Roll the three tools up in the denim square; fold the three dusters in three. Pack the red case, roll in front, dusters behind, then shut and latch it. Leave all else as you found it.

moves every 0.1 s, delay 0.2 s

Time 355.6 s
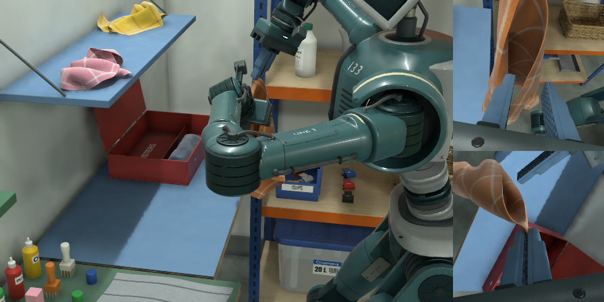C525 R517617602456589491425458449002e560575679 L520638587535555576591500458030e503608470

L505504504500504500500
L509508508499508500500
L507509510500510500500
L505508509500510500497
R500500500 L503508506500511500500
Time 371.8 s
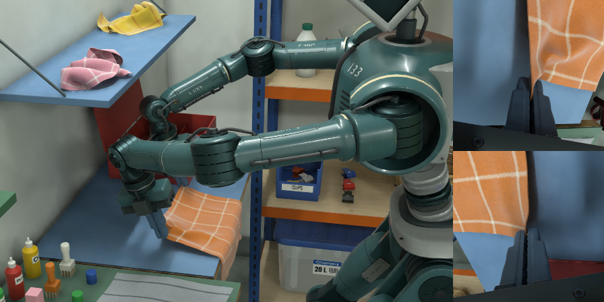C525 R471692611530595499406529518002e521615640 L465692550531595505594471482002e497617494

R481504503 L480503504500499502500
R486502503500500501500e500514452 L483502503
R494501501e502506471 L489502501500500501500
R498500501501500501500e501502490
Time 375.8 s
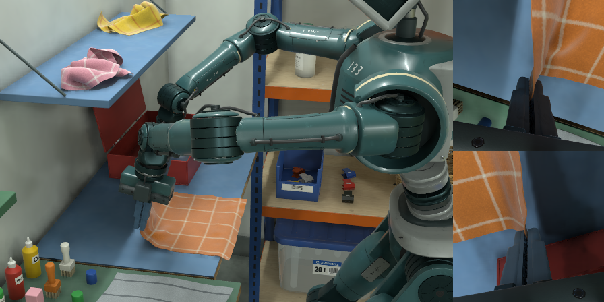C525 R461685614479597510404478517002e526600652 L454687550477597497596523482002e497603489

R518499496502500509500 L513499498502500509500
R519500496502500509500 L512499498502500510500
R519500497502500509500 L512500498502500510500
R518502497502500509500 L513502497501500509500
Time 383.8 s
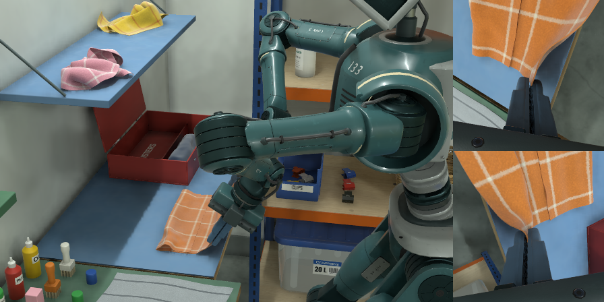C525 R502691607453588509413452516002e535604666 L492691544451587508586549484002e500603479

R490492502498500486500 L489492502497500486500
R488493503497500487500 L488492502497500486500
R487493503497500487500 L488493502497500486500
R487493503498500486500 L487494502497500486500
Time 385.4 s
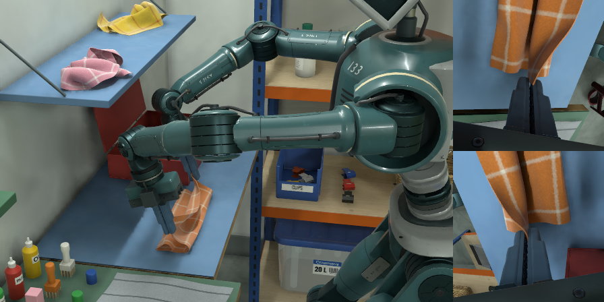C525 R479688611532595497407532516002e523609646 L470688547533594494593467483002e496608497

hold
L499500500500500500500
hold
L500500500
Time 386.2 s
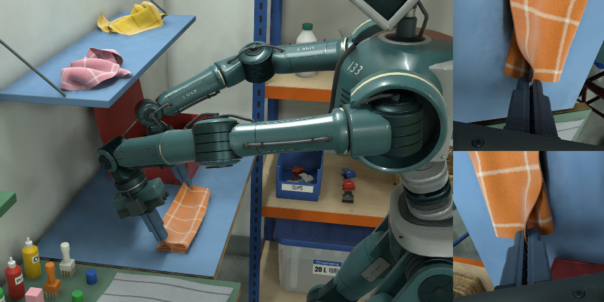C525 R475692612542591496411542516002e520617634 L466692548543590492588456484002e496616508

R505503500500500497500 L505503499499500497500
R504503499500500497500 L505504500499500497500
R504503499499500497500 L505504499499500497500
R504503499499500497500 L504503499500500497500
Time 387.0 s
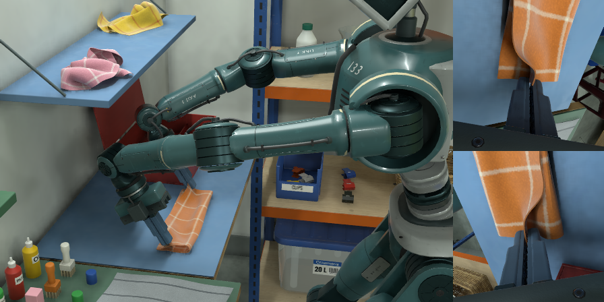C525 R478694612548588495414548515002e520620632 L469694548549587491585450484002e497618510

R504493500501500504500 L504494499501500505500
R508486499501500509500 L508486498502500510500
R511482499501501512500 L511482498502500513500
R513484498501501513500 L513485498503500513500e500471467
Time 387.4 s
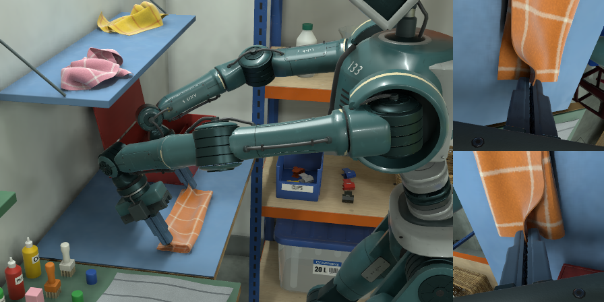C525 R479694612546589496413546516002e520617635 L469694548547588491587453484002e497616507

R515488497501500514500 L514488498503500514500
R517492496500500514500e516475528 L515491498503500514500
R518496497501500514500e515479523 L517496497503500514500
R519499497502500514500 L519500497503500514500
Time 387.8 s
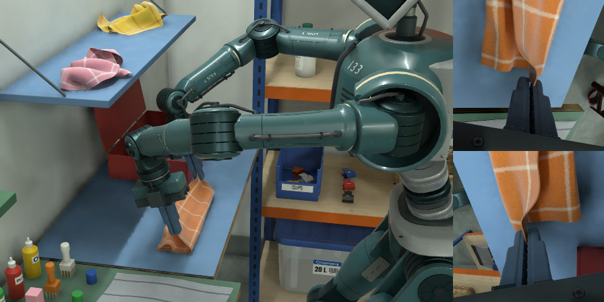C525 R484687611527596497405527517002e526605652 L475687547527596494595473483002e497603491

R520502495503500514500 L520503497503500515500
R522505495503500514500 L522504497503500515500e505486488
R523506496503500515500 L523505496503500514500e504492491
R523506496502500515500 L522506496503501514500e503501489
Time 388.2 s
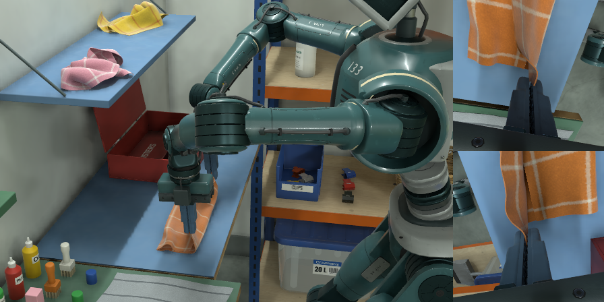C525 R492686609505600500402505518002e532597661 L483686545504600499598496482002e499596482

R522506495502500513500e506507510 L522507496503501513500e503509489
R521507495502500510500e505514509 L521508496502500510500
R520510496502500508500 L520509496501499508500
R519511496501500507500 L520510496501500507500
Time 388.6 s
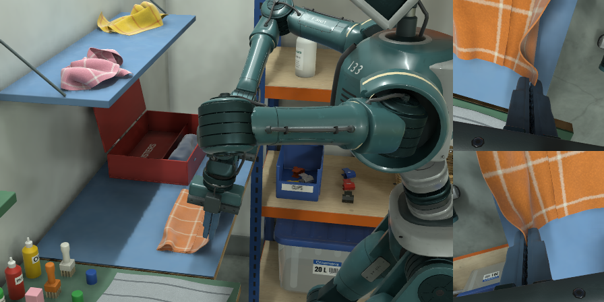C525 R502689607483598503403483517002e535596665 L493689544483598503597518482002e501596477

R520511496501500507500 L520510496502500507500
R520508497502500507500 L520508497502500507500e500523496
R521505496501500506500 L521506496501500506500
R522503495 L522503495
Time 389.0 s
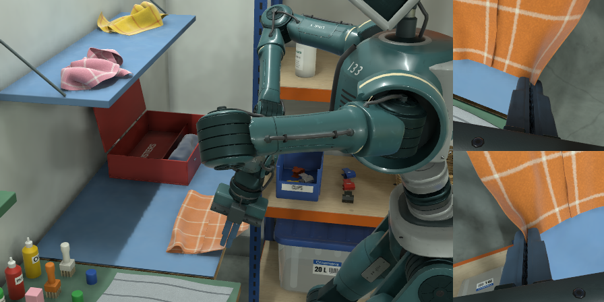C525 R511693605472596505406471517002e535602666 L502693542471596505594529483002e500601477

R524502496 L524502496
R524501496e497507495 L524502496
R525501495 L524502495
R525501495 L525501495
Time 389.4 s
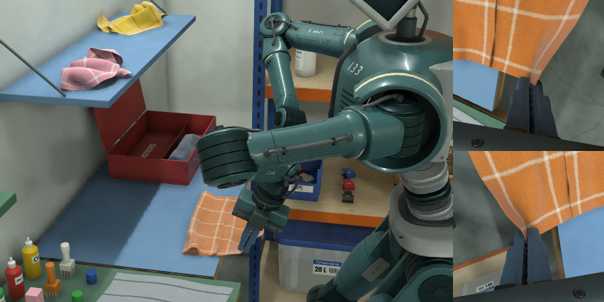C525 R521695604467594506407466517002e535606666 L511694540466594506592534483002e500609477

R519501497 L520500496
R509500499
R502500499
hold
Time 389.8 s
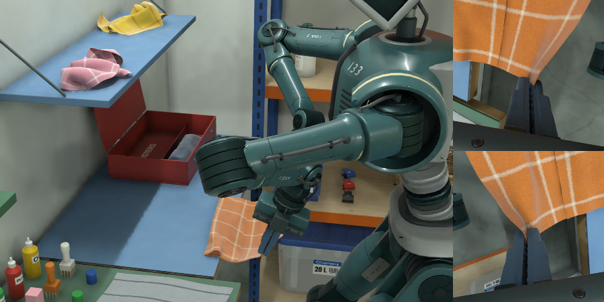C525 R532695602467594506407466517002e534611664 L522695538466594506592534483002e500614479

L500500500
hold
hold
hold
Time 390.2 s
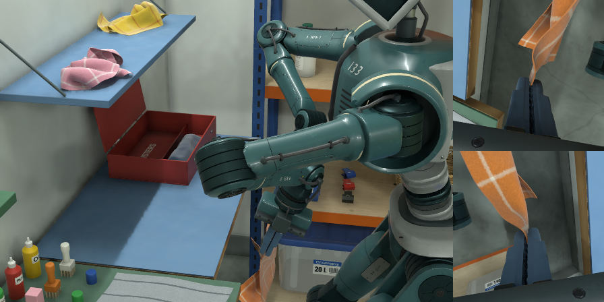C525 R532695601467594506407466517002e533611664 L522695538466594506592534483002e500614479

hold
hold
hold
hold
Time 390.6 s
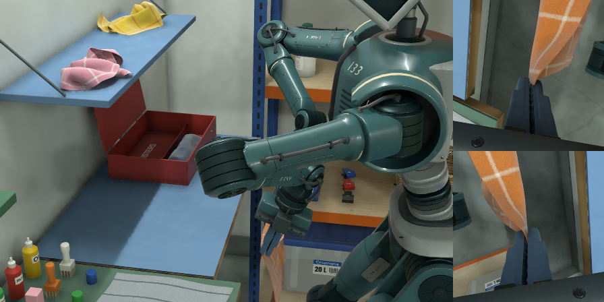C525 R532695601467594506407466517002e533611664 L522695538466594506592534483002e500614479

hold
hold
hold
hold
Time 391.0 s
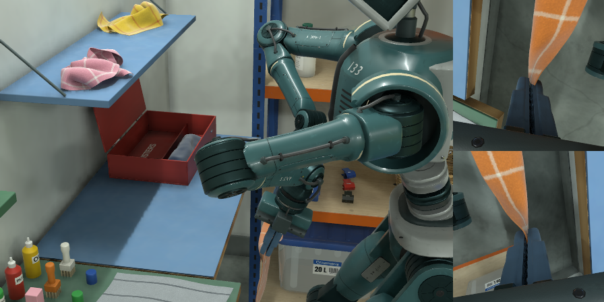C525 R532695601467594506407466517002e533611664 L522695538466594506592534483002e500614479

hold
hold
hold
hold
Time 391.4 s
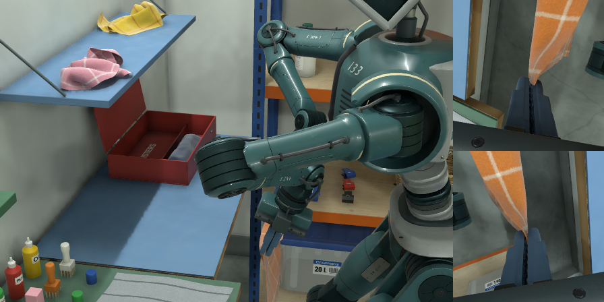C525 R532695601467594506407466517002e533611664 L522695538466594506592534483002e500614479

hold
hold
hold
R497485501499500495500 L496485501499500494500
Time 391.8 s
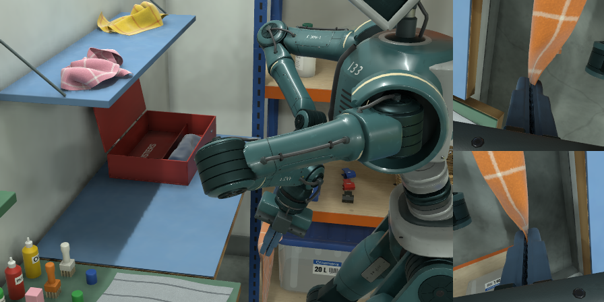C525 R532695601467594506407466517002e533611664 L522695538466594506592534483002e500614479

R493471502499500489500 L493470501498500489500
R490468501498500486500 L491467502497500487500
R489471501498500486500e511466509 L489471502497500486500
R487477502497500487500e510474506 L486477503497500486500
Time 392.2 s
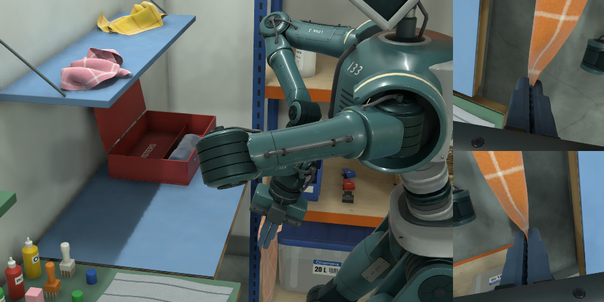C525 R530689602474597505405474517002e535603666 L520688538474596505595526482002e501606475

R485483502497500487500e507485503 L485484503498500487500
R482489503498500487500 L482490504498500487500
R479493504498500487500 L479493504498499488500
R475495504497500488500 L476495505497500488500
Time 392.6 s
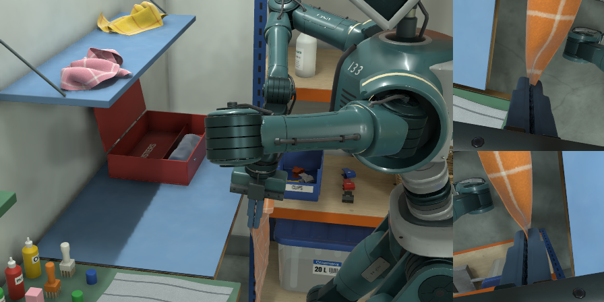C525 R525678602495600501402494518002e539592669 L515678540495600501598506482002e504596470

R473497505497500488500 L473496505497500488500
R473497505498500488500 L472497505498500488500
R473499505498500489500 L473499505498500489500e494502514
R473503505499500493500 L473503505498500493500e494503515
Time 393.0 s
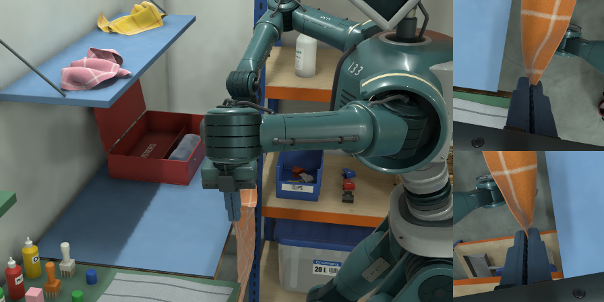C525 R514676604514599497403514517002e538593668 L504675542514599497597486482002e503596472

R473508506 L473508505
R473514505500500499500 L474514505
R474518504 L473518505500500500500
R474521505 L473521504500500499500
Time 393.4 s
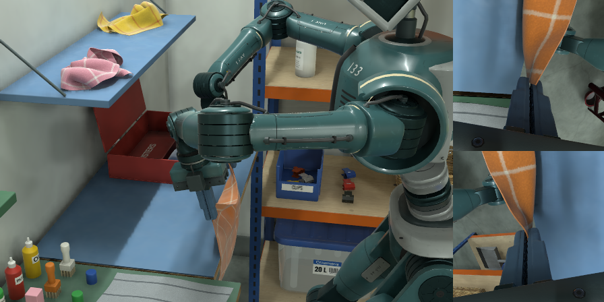C525 R502677607525597495405525517002e533597663 L492677544525597495595475483002e500599479

R473521505500500500500 L474521505500500499500
R474519505500500499500 L474518505
R474515505 L474515505
R473511505501500503500e492506484 L473511505500500503500
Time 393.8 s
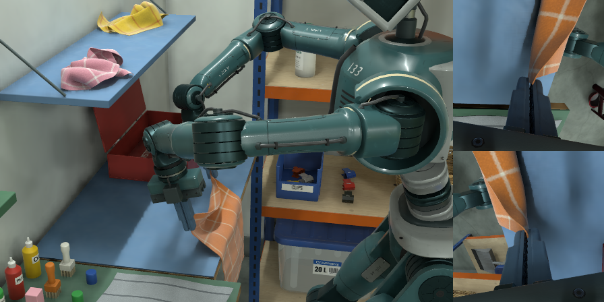C525 R490686609526596495405527517002e528605657 L480685546527596495595473483002e498605486

R472508505501500506500 L472508505501500506500
R472506505501500508500 L472506505501500507500
R472506505502500508500 L472506505501500507500
R472505505502500507500 L471504506502500508500
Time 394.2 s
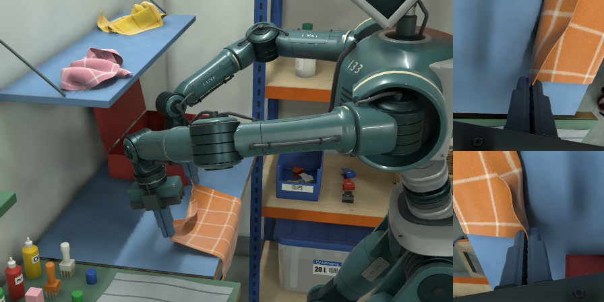C525 R477691611522597496404522517002e524609648 L467691548522598496596478482002e496610495

R472505505501500507500 L472504505502500508500
R472504505501500508500 L472504505501500508500
R472503505501500508500 L472503505501500508500
R471502506502500508500 L472502506501500508500
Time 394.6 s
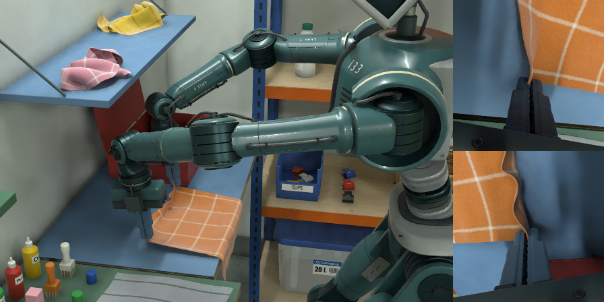C525 R466693613513599498402513518002e522612644 L456693550512599498598488482002e496612499

R473501505502500507500 L474501505501500507500
R484500502501500504500 L484500503501500504500
R495500501500500502500
hold
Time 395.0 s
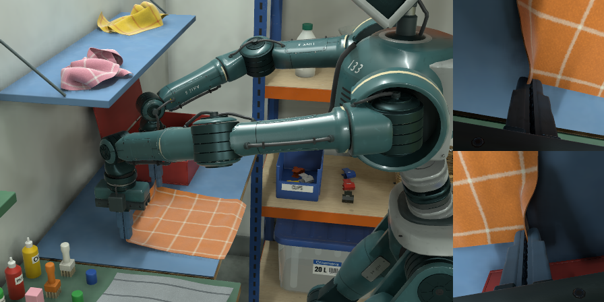C525 R454694616502600500402502518002e520615637 L444694553502600499598498482002e496614506

hold
L500500500
R500497500500500501500 L500498500500500501500
R503487499501500505500 L502488500501500506500
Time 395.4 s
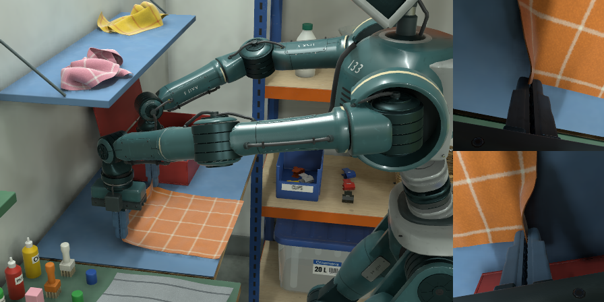C525 R453694616500600500402500518002e520615636 L443694553500600500598500482002e496614507

R506479499502500510500 L504479499502500510500
R509480499502500511500 L508479498503500511500
R512486498502500511500 L510486497502500511500
R514494497502500511500 L512494497502500511500
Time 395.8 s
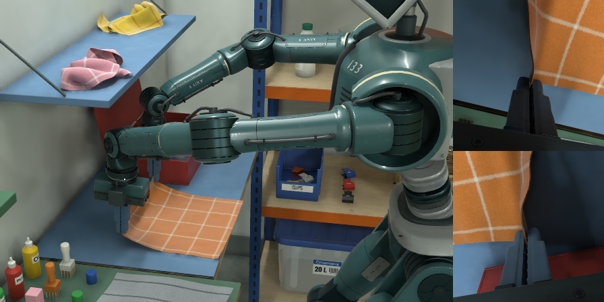C525 R454689615492600502402492518002e522609644 L443689553492600501598508482002e496609500

R517499497502500511500e510481516 L515498497502501511500
R520501496502500510500e509483513 L518500496502501511500e504487483
R523501496502500510500e509488513 L519501496503500511500e504487485
R523501496502500511500e509497514 L520501497503500511500
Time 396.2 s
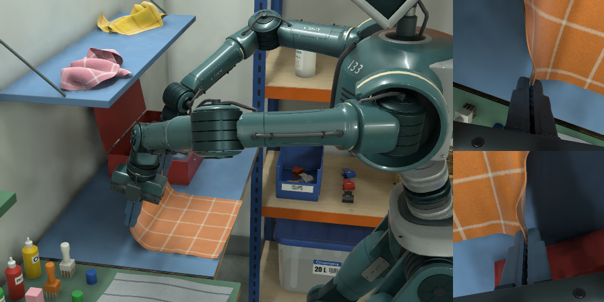C525 R460686614475597505405475517002e527600653 L449685551475597504595526482002e497602489

R522503495502500511500e510505516 L520503496502500511500
R520506495502500510500 L519506496502500510500
R519509496502500510500 L518509496502500509500
R519513496502500510500 L519514496502500509500
